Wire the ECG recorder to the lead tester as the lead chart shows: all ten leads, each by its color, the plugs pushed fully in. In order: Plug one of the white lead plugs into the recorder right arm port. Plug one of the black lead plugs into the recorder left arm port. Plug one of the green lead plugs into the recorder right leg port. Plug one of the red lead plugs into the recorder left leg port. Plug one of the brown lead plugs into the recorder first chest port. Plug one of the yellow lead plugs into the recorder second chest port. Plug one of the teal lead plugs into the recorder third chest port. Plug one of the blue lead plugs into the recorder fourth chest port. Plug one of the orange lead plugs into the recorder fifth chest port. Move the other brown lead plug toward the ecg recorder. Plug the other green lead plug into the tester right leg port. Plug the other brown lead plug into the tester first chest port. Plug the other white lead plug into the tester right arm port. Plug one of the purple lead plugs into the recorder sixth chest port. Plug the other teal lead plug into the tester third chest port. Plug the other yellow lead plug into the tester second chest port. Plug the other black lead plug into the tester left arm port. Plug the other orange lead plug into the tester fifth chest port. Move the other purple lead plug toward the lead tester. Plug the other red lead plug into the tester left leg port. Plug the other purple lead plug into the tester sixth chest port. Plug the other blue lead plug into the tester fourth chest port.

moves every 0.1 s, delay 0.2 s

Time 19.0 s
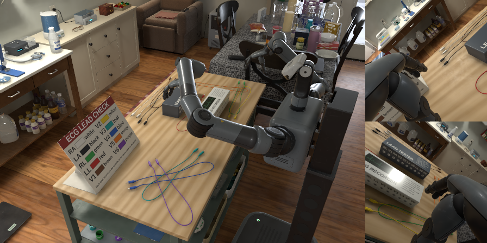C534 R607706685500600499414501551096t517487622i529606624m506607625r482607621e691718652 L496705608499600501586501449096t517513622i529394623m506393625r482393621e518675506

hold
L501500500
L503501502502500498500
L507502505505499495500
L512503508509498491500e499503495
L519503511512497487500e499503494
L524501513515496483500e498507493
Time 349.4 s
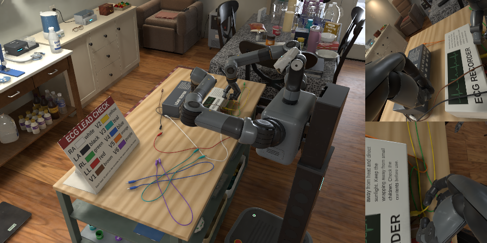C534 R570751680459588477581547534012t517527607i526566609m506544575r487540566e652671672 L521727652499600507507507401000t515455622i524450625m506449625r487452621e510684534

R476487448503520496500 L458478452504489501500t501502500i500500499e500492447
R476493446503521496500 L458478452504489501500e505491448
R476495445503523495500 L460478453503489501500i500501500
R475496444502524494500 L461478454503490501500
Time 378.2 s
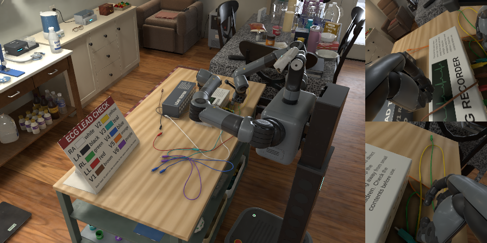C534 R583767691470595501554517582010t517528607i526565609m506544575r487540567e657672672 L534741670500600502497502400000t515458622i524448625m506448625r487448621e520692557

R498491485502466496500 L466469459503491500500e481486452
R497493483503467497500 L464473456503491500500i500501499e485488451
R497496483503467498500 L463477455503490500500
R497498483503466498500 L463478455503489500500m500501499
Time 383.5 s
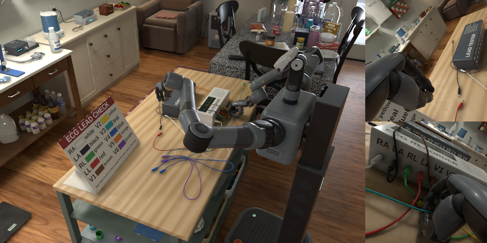C534 R578776666477597491421487560000t518536608i524551610m506544575r487540567e678677664 L479704603492598518542519411000t516459622i524448625m506449625r487448621e515677486

R500496500t500506496i499494496m500500498r500500498
R500493500t501509495i499491494m500500497r500500497
R500491500t501511495i499490494m500500497
R500490500t501510495m500500497r500500497
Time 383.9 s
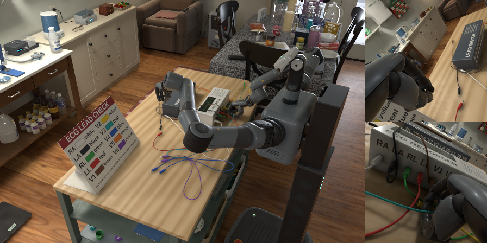C534 R578775666477597491421487560000t518537608i524551609m506544574r487540567e678677663 L479704603492598518542519411000t516459622i524448625m506449625r487448621e515677486

R500488500m500500497r500500497
R500492499m500500497r500500497
R500497500m500500497r500500497
Rm500500497r500500497
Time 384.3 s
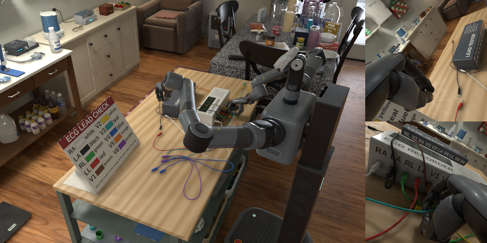C534 R578770666477597491421487560000t518538607i524550608m506544570r487540563e682677661 L479704603492598518542519411000t516459622i524448625m506449625r487448621e515677486

Rm500500497
Rm500500497r500501498
Rm500500497r500501498
R501498500m500501498
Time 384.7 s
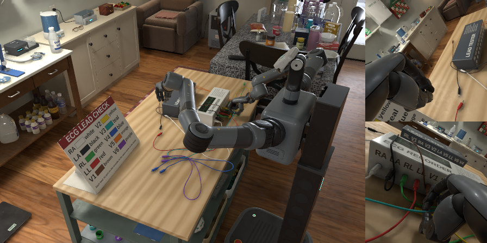C534 R578770666477597491421486560000t518538607i524550608m506544566r487540559e683677660 L479704603492598518542519411000t516459622i524448625m506449625r487448621e515677486

R501494501r500501499 Lt500499499
R502488502
R504481503r500502499e512496488
R505474503e518496483
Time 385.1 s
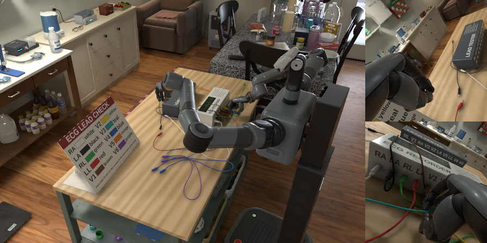C534 R578768666477597491421486560000t518538607i524550608m506545564r487541557e684678660 L479704603492598518542519411000t516459622i524448625m506449625r487448621e515677486

R506467503
R505462502
R505462500 Lt501498500
R503462496
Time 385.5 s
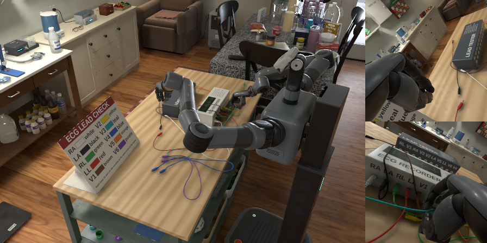C534 R580757668476597491422486560000t518538607i524550608m506545564r486543556e691677653 L479704603492598518542519411000t515459622i524448625m506449625r487448621e515677486

R500464489e512505485
R497468484
R494476483
R493484484
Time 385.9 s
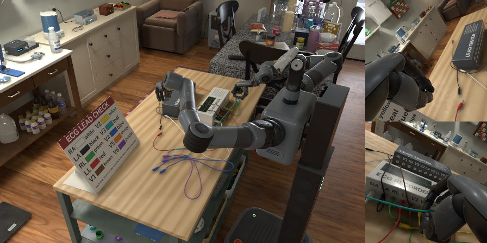C534 R582741666476597491421486560000t518538607i524550608m506545564r486543556e698677644 L479704603492598518542519411000t516459622i524448625m506449625r487448621e515677486

R493490486
R495494491
R498497496
R500499499
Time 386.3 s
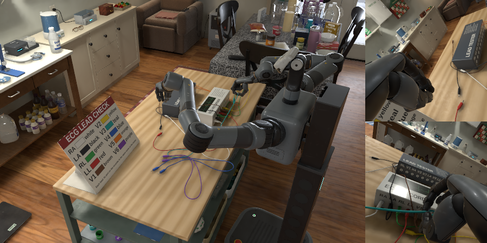C534 R579733659476597491421486560000t518538607i524550608m506545564r486543556e698677644 L479704603492598518542519411000t516459622i524448625m506449625r487448621e515677486

hold
hold
hold
hold
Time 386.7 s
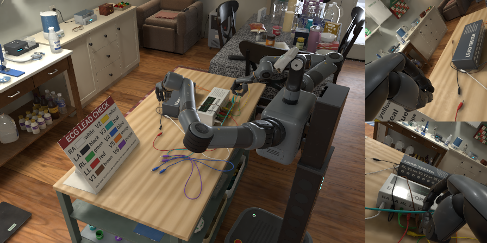C534 R579732658476597491421486560000t518538607i524550608m506545564r486543556e697677645 L479704603492598518542519411000t516459622i524448625m506449625r487448621e515677486

hold
hold
hold
hold
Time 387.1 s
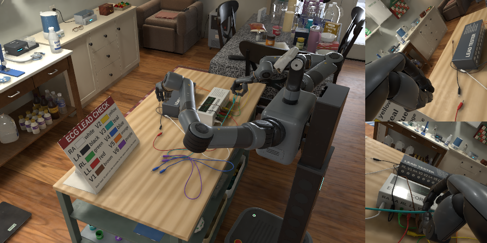C534 R579732658476597491421486560000t518538607i524550608m506545564r486543556e697677645 L479704603492598518542519411000t516459622i524448625m506449625r487448621e515677486

hold
hold
hold
hold
